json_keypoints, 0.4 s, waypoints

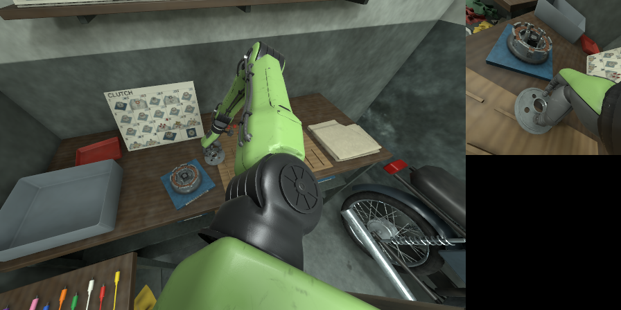R 373 -484 40, -15 -7 -99, 75 64 -16, 31, tips 15 15 125, 15 78 126, 6 44 74, -10 40 66. Base. Head -66 52. Camera 80 -69 663, 25 -56 -79, -91 -41 0
{"arm": {"points": [390.2, -475.1, 158.3, 353.8, -500.0, 43.8, 391.7, -467.5, 35.9], "thumb": [15.2, 15.4, 124.5], "index": [15.0, 78.0, 125.5], "middle": [6.0, 43.8, 74.4], "ring": [-10.0, 39.8, 66.5]}, "base": [0.0, 0.0, 0.000], "head": [-1.153, 0.909]}

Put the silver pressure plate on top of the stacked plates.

{"arm": {"points": [389.6, -467.9, 147.1, 353.3, -498.0, 34.0, 392.5, -467.7, 24.5], "thumb": [15.3, 15.5, 124.5], "index": [15.1, 78.1, 125.3], "middle": [5.7, 43.2, 74.3], "ring": [-10.0, 39.8, 66.6]}, "base": [0.2, 0.0, 0.000]}
